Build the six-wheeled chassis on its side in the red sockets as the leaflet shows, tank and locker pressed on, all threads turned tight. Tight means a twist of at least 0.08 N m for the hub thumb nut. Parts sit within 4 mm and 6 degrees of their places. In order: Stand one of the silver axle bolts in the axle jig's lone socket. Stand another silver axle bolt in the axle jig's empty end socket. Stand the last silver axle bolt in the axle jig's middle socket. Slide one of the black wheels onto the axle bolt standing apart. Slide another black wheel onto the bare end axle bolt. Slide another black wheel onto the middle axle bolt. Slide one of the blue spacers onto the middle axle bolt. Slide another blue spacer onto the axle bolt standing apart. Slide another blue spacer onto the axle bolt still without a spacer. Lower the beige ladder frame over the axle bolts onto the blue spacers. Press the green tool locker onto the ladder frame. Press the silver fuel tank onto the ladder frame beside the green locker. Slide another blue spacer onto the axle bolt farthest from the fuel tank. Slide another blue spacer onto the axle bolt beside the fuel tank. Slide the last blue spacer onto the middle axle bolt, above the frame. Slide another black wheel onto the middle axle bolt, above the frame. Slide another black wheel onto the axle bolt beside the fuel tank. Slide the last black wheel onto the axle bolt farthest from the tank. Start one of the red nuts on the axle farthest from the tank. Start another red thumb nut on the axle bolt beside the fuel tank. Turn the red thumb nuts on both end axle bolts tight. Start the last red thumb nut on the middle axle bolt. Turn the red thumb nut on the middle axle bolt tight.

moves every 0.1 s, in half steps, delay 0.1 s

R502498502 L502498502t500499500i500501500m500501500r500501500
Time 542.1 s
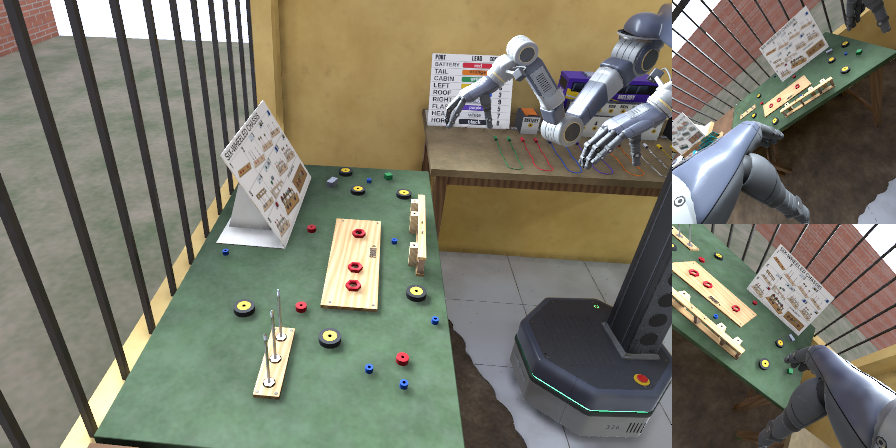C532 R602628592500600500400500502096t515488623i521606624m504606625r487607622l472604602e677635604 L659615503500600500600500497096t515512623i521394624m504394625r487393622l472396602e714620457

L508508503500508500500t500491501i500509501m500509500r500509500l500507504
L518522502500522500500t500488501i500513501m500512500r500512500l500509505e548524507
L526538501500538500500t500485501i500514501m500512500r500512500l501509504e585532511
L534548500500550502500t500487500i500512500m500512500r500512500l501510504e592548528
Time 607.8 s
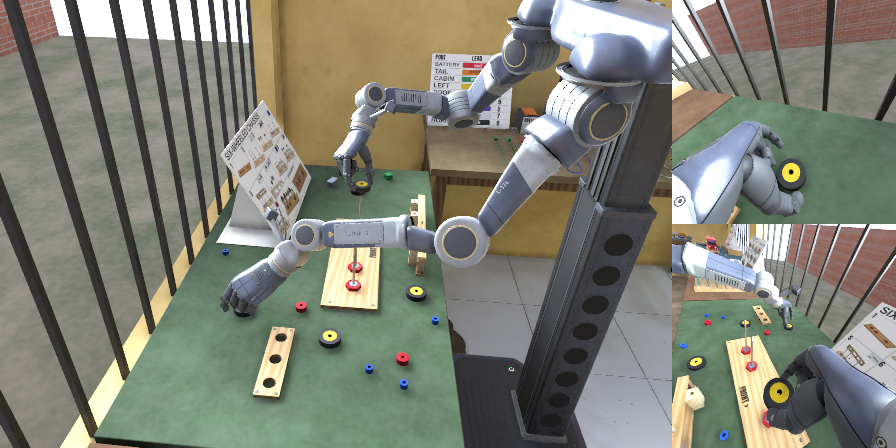C532 R521648535525591466423498437030t515513624i515571625m506545563r490543556l478541551e597620598 L453682459472591531578503563047t515496623i515411624m506457574r490460566l479461560e562624433

hold
Li500499501
Lt500504501i500495501
Lt500510502i500489501
Lt501513501i501489501
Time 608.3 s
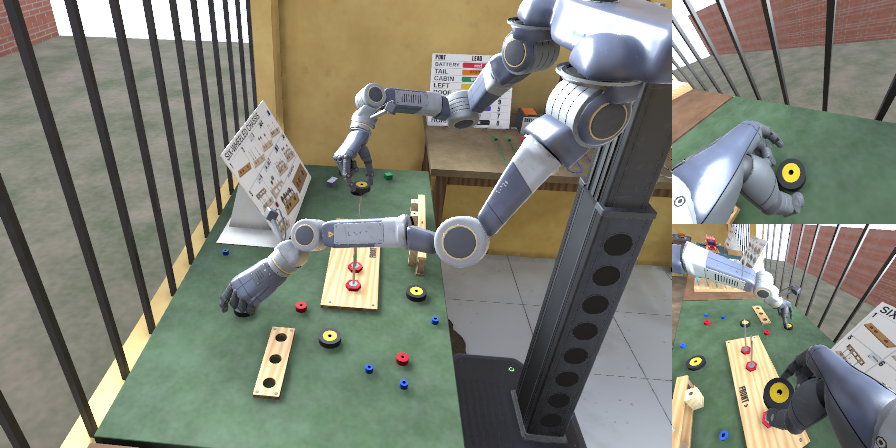C532 R520648535525591466423497437030t515513624i515571625m506545563r490543556l478541551e597620598 L453682459472591531578503563052t515499623i515407625m506457574r490460566l479461560e562623434

Lt501511499i501490499
hold
Lt500503499i500497499
hold
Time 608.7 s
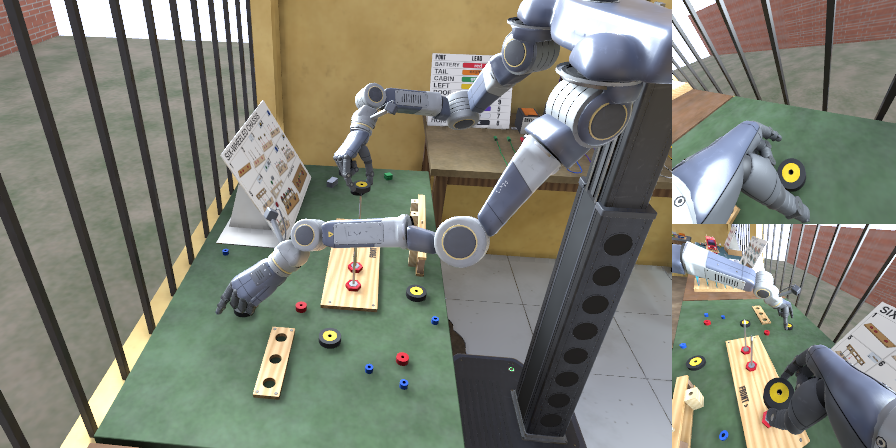C532 R520648535525591466423497437030t515513624i515571625m506545563r490543556l478541551e597620598 L453682459472591531578503563071t516512623i515395624m506457574r490460566l479461560e562623434

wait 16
Rt502510499l500501500
hold
hold
hold
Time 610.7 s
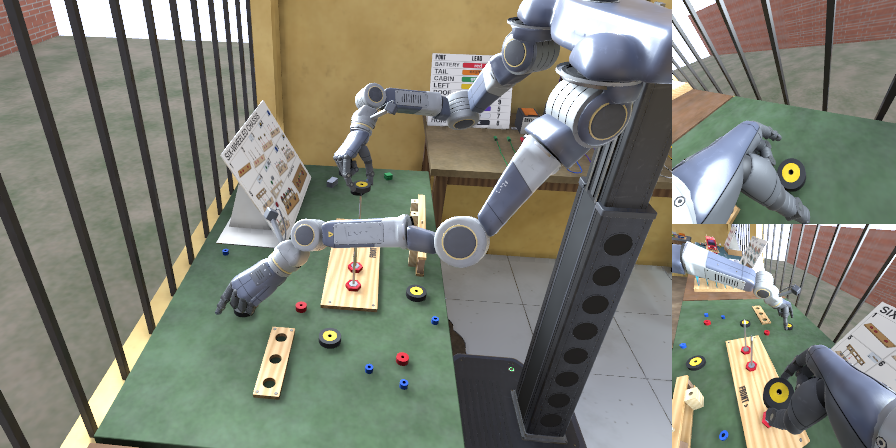C532 R520648535525591466423497437030t517513624i515571625m506545563r490543555l478542551e597620598 L453682459472591531578503563072t515512623i515395624m506457574r490460566l479461560e562624434

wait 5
Rt499510499
hold
hold
hold
Lt500488502i500512502
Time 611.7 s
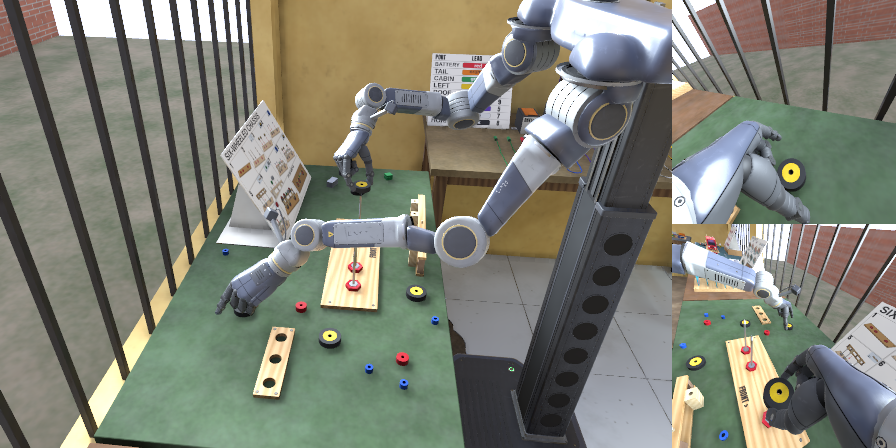C532 R520648535525591466423497437030t516513624i515571625m506545563r490543555l478542551e597620598 L453682459472591531578503563072t515512623i515395624m506457574r490460566l479461560e562624434

L502496498
R502508498 Lt500491502i500509502m500500499r500500499l500500499
R502522498 Lt499499500i499502500m499500500r499500500l500501500
R502540500 Lt499498499i499503499r500500501
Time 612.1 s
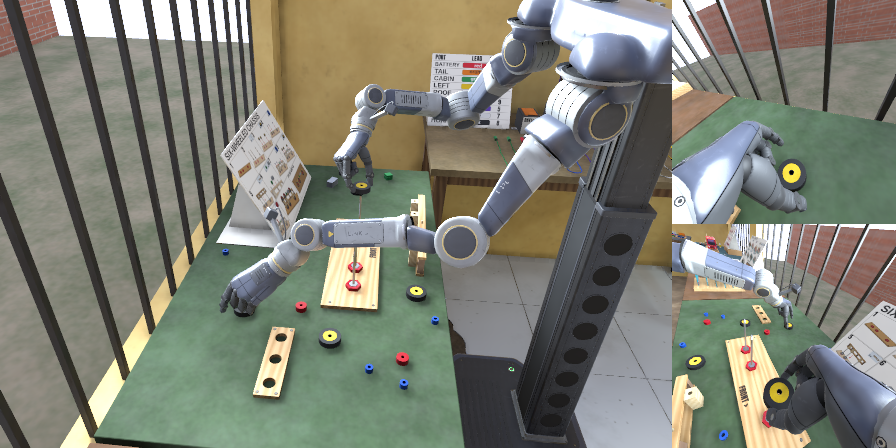C532 R520650535525591466423497437030t516513624i515571625m506545563r490543555l478542551e597620598 L453682459472591531578503563055t516501625i515406626m506457574r490460566l479461559e562624433

R502554500 Lt500499499i500502499m500500501r500500501
R502574500 Lt500498500i500503500
R502588500e508518479 Lt500498500i500501500l500499500
R502586498e504514480 Lt500495500i500506500m500500499r500500499l500499499
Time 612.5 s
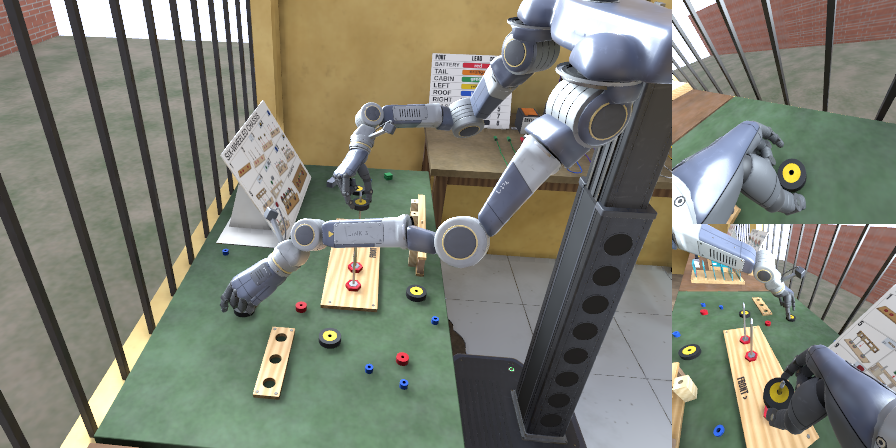C532 R520664535525591466423497437030t516513624i515571625m506545563r490543555l478542551e600624594 L453682459472591531578503563051t515499625i515410625m506457574r490460566l479462560e562624433

R502578498e502514480 Lt500498500i500501500m500499500l500499500
R502558500 Lt500498500i500503500m500500499
R502536500 Li500498500m500500501
R502516500 Lr500500501
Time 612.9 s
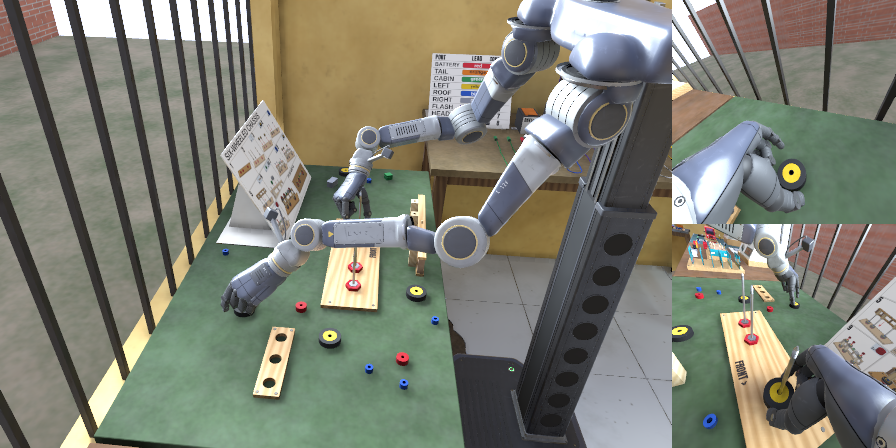C532 R520680535525591466423497437030t516513624i515571625m506545563r490543555l478542551e601627590 L453682459472591531578503563047t515496625i515413625m506456574r490460566l478460560e562623433

Ll500501500
R502498500
hold
Rt500508499i500493499 L502496500
Rt500503500i500498500 L504482500
R502496500t500499500i500501500 L504472500502498500500
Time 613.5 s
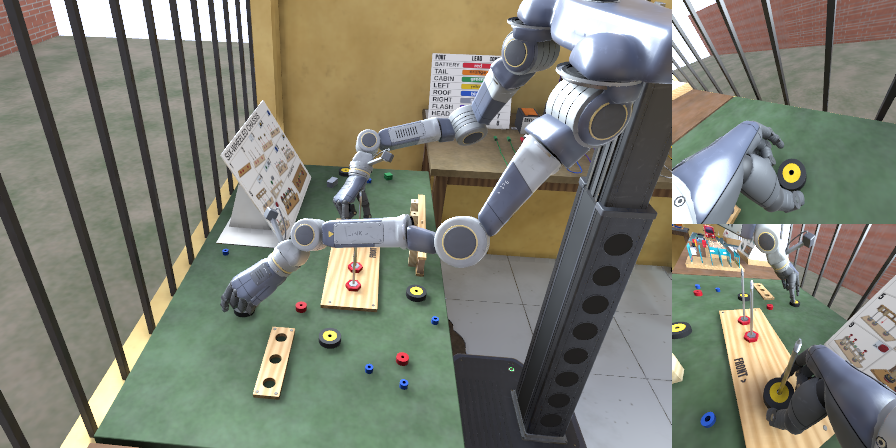C532 R520681535525591466423497437030t516513624i515571625m506545563r490543555l478542551e601628589 L453682459472591531578503563047t515496625i515411625m506456575r490460566l478461560e562623433

R502494500t500498500i501502500 L504492500
R500492502t500497500i500503500 L502518500500500500500
R491482513t500496500i500504500 L502520500
R481472530t500489500i500514500m500499505r500498504l501498503 L500508500
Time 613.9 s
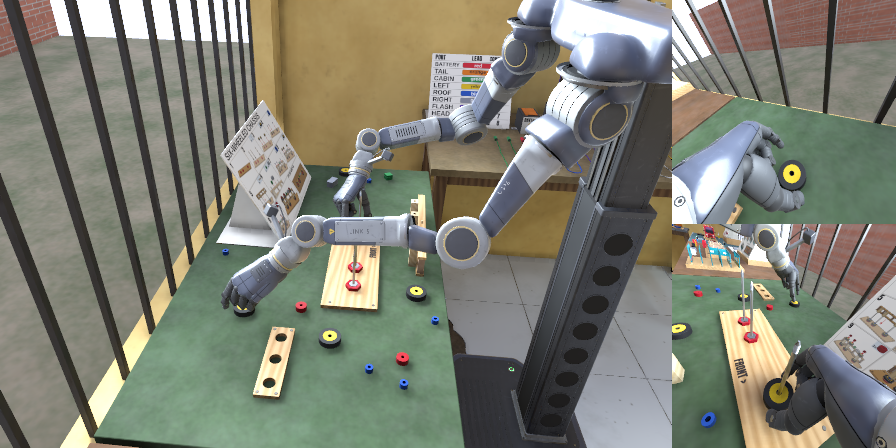C532 R520680535525591466423497437033t516511624i515574625m506545563r490543555l478542551e601628589 L453681459472591531577502564047t515496625i515411625m506456575r490460566l478461560e563624433

R478470558500506500500t500493500i500513500m500500506l501497504
R483470583500514500500t499497500i500510500m500500506r500498507l500499504e503482526
R500484602500522500500m500500506r500500504l500499502e526490525
R514498614498526500500t500501500m500499505r500500504l500500502e543500516
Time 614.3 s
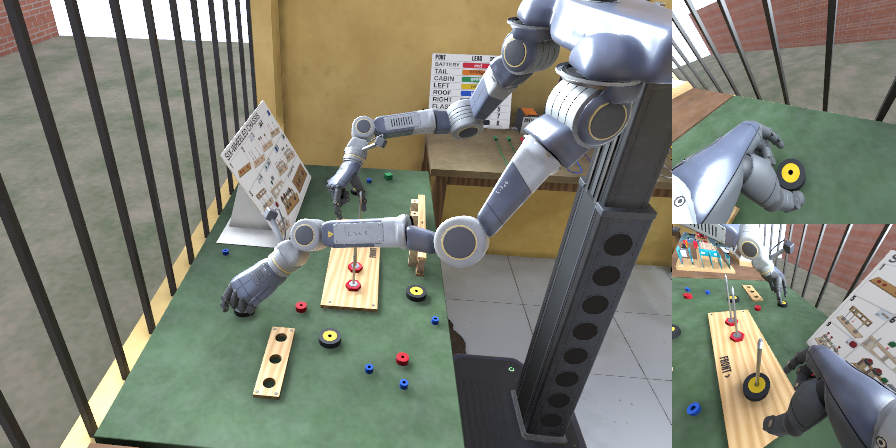C532 R515674548523591465419497441048t515503625i515588626m506544569r490541560l478540555e600624594 L453682459472591531577502564047t515496625i515411625m506456575r490460566l478461560e562624434

R520506617500528500500e545502513
R522508617500530500500r500500502l501500502e541500510
R520508617500530500500r500500502e533498509
R520508615500528500500l500500502e525496511
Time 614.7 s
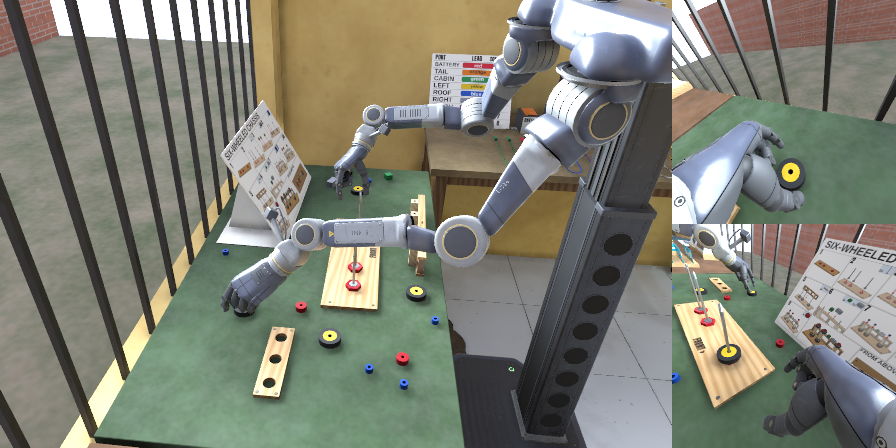C532 R519675574514591460408497460047t515504624i515589626m506543574r490541564l478540557e610624597 L453682459472591531577502564047t515496625i515411625m506456575r490460566l478461560e563623434

R521506609502528498500r500499501l500500502e519492512
R518508598502526500500e511490513
R511520566500516500500e501494506
R507530529500508500500
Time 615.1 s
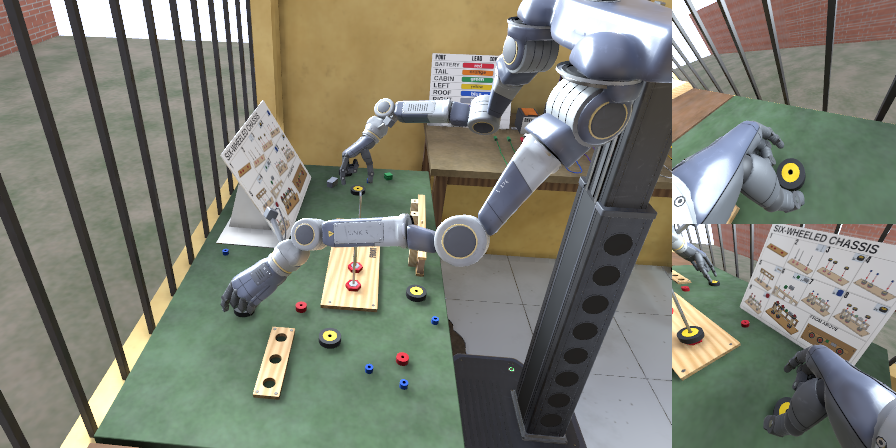C532 R522677598506591458402497481047t515504624i515589626m506543574r490540566l478539559e615623599 L453682459471591531577502564047t515496625i515411625m506456575r490460566l478461560e562623434

R503522506
R500508500
hold
R502498498
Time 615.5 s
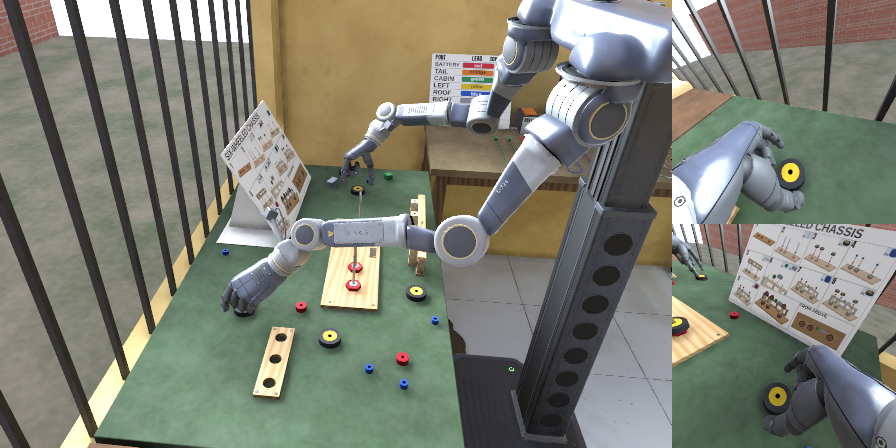C532 R523682602504590457401497484047t515504624i515589626m506543574r490540566l478539559e615624598 L453682459472591531577502564047t515496625i515411625m506456575r490460566l478461560e562623434

hold
hold
L504508500t500497500i500504500
L506518501t500496500i500505500
L506522501t500496500i500505500
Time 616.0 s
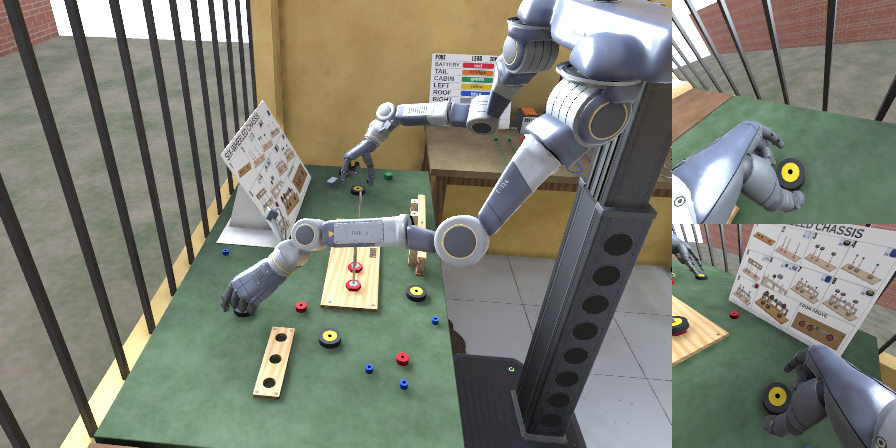C532 R523682602504591458401497484047t515504624i515589626m506543574r490540566l478539559e615624598 L453683459471591531577502564046t515495625i515412625m506456575r490460566l478461560e562624434

L504518498t500496500i500505500
L502512498t500497500i500505500
Lt500497500i500505500
L502500498t500497500i500505500
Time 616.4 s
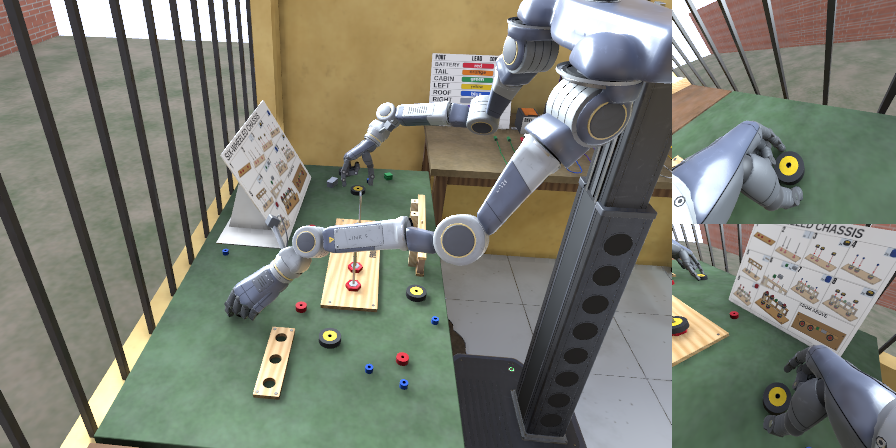C532 R523682602504591458401497484047t515504624i515589626m506543574r490540566l478539559e615624598 L454687459471591531577502564038t515490625i515419625m506456575r490460566l478461560e562624435

Lt500496500i500505500
Li500505500
Lt499496500i500505500
Lt499495500i500505500
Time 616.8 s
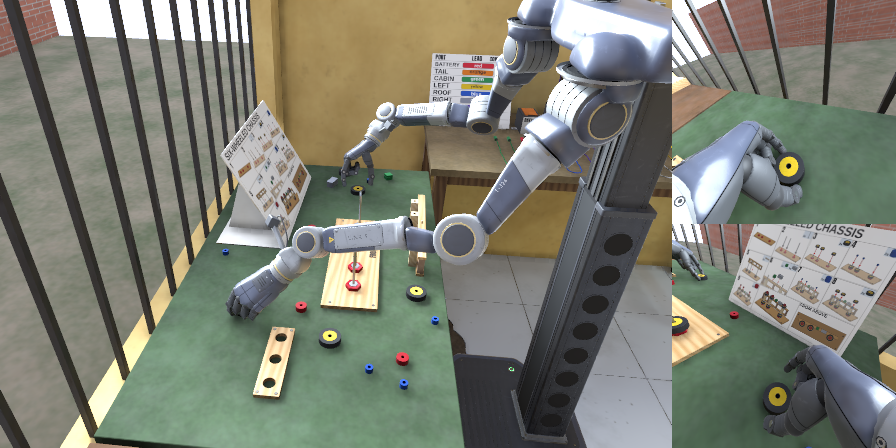C532 R523682602504590458401497484047t515504624i515589626m506543574r490540566l478539559e615624598 L454687459472591531577502564033t516488625i515425625m506456575r490460566l478461560e562624435

Li500505500
Lt499497500i500503500m500500499r500500499
Lt500493499i501507499m500500497r500499498l501499498
Lt500491499i501509498r500500497
Li501508498m500500497r500500497l501499497
L502496498t500489499i501510498m500500497r500500497
L506478501500504502500m500500497r500500497l500500498
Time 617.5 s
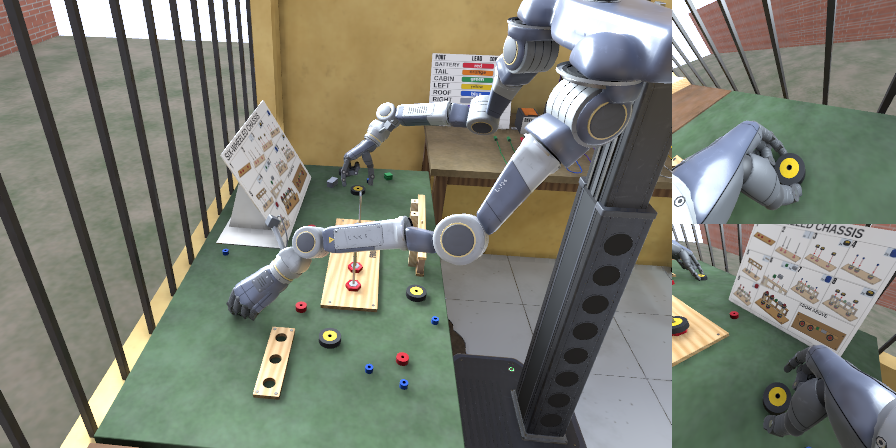C532 R523682602504590458401497484047t515504624i515589626m506543574r490540566l478539559e614624598 L454687459472591531577502564029t516487625i515428625m506456572r490460564l479460557e562624435

L516456502500512502500m500500497r500500497l500500498
L540438506500532500500e537516454
L561428514500552500500m500500497r500500497l500499498
L572426520500564500500
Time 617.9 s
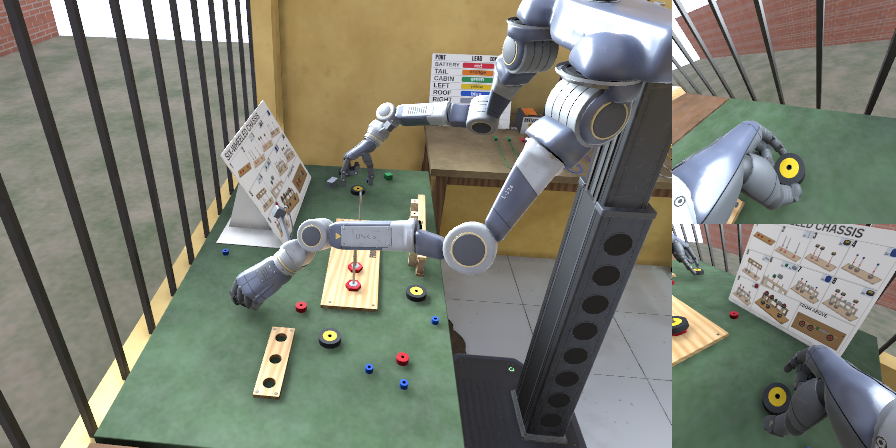C532 R523682602504590458401497484047t515504624i515589626m506543574r490540566l478539559e615624598 L458679460475591534584503554029t516486625i515428625m506456568r490460560l479460555e568626429

L574424522500566500500m500500497r500499497l500499498
L576426524502566498500
L580430526502568498500m500499498l500499498
L582438527500568500500m500499498r499499499e508484459
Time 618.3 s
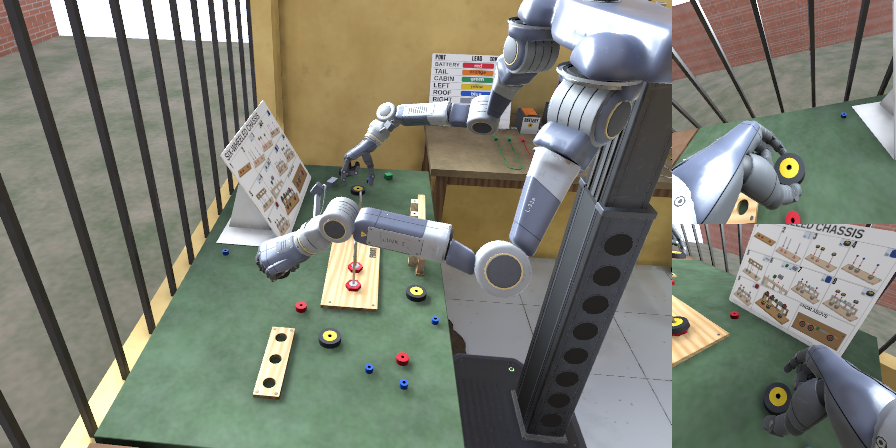C532 R523682602504590458401497484047t515504624i515589626m506543574r490540566l478539559e614624598 L475662465494591542600503509029t515486625i515428625m506456565r490459557l478459552e577628419

L586446527500566498500
L592456528500566498500
L597464530502568498500r500498499
L595468530502564498500
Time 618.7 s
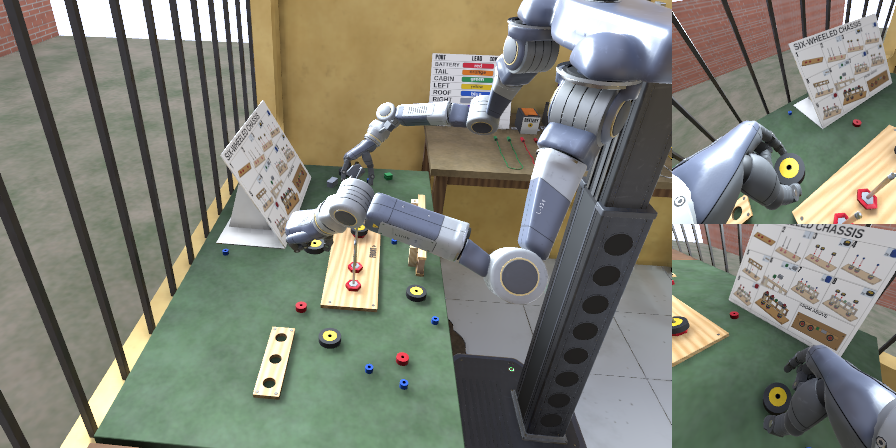C532 R523682602504590458401497484047t515504624i515589626m506543574r490540566l478539559e614624598 L494650472514591539591503459029t515486625i515428625m506455563r490458556l478458551e580626412

L587476529500558498500
L564496519500542498500
L537514510500524498500e498498496
L516516504500512498500
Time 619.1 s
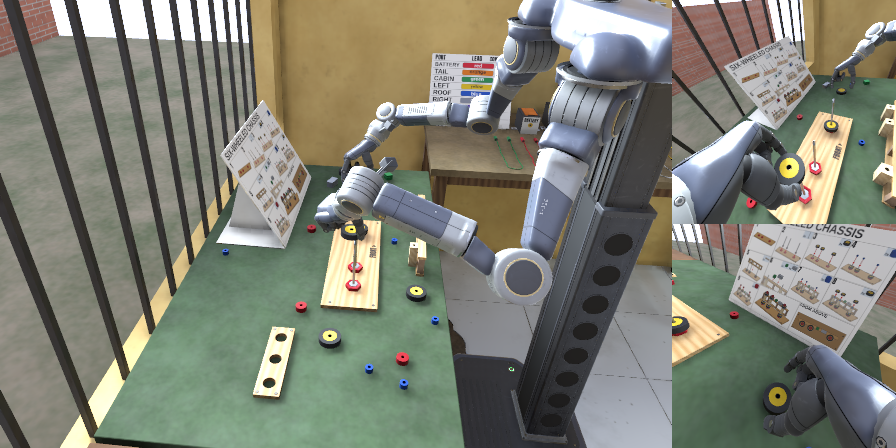C532 R523682602504590458401497484047t515504624i515589626m506543574r490540566l478539559e614624598 L513646477529591530567503426029t515486625i515428625m506455563r490457556l478458551e581625410

L504508500
hold
L502500498
hold
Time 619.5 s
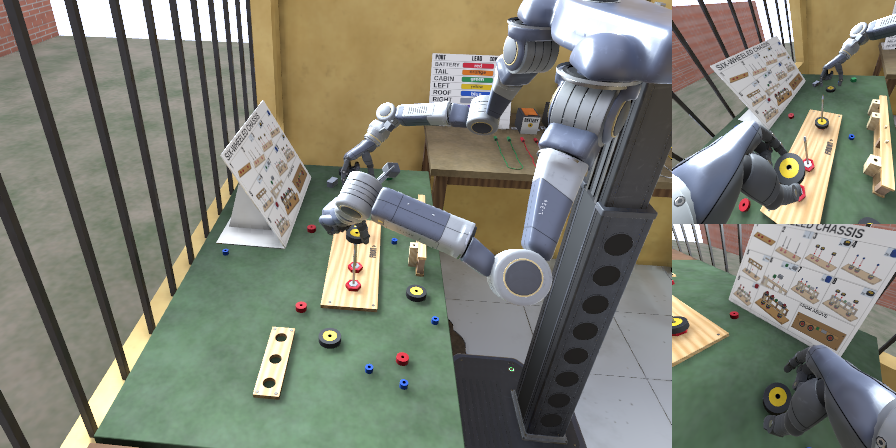C532 R523682602504591458401497484047t515504624i515589626m506543574r490540566l478539559e614624598 L515649478531591528563503422029t515486625i515428625m506455563r490457556l478458551e580625410

hold
L500500502
L498500504
hold
L500502500
